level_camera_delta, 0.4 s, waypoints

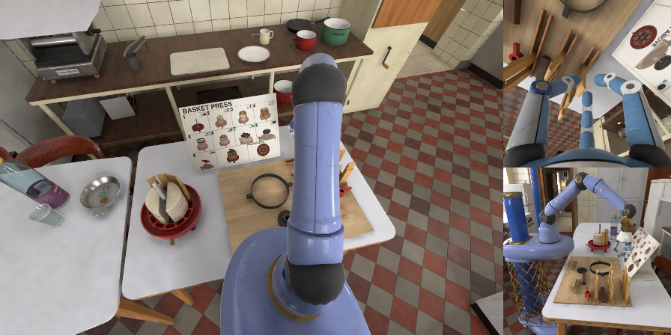R 203 627 609, 0 100 -2, -29 2 96, 25, tips 0 -21 147, 18 10 146, -18 10 146. Base. Head -13 54. Camera 833, 0 81 58, 100 0 0

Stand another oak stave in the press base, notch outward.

R602520535502508500499i499500500m500500500 B500500500
